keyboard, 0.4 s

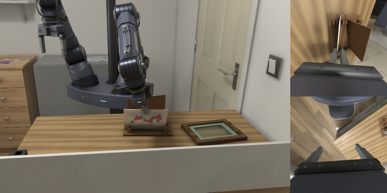R -419 238 1198, 0 100 0, 92 0 -40, 110. L 8 425 970, 25 88 40, -1 -41 91, 12. Base. Camera 547, 1 35 94, 100 -2 0

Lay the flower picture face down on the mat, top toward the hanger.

L> r4 s2 x12
